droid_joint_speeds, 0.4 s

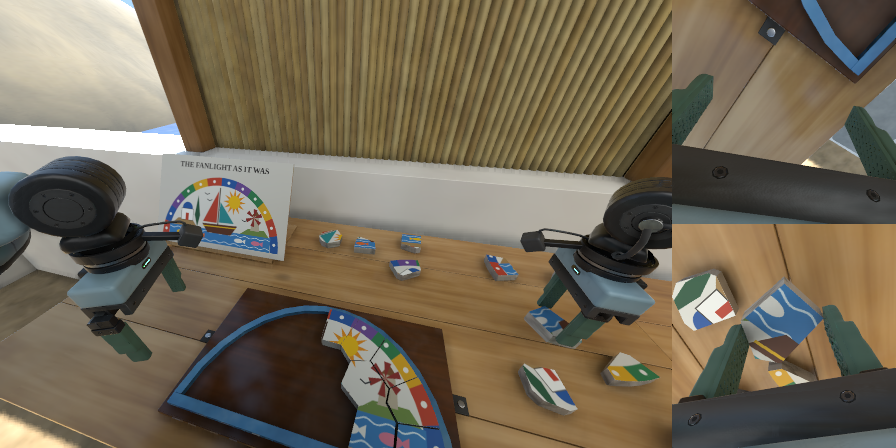R joints 143 64 -106 109 -81 90 -33, 482 -350 85, 0 -1 -100, 97 -23 0, 62. L joints 148 64 -104 122 104 -91 -20, 426 298 111, 0 0 -100, -97 -22 0, 110. Torso joints 325. Base. Camera 228 6 426, 83 6 -55, 7 -100 0

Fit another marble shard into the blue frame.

[0.00, -0.40, 0.07, 0.47, 0.08, -0.14, -1.07, 0.67, 0.00, 0.00, 0.00, 0.00, 0.00, 0.00, 0.00, 0.00, -0.002, 0.000, 0.000, 0.000]
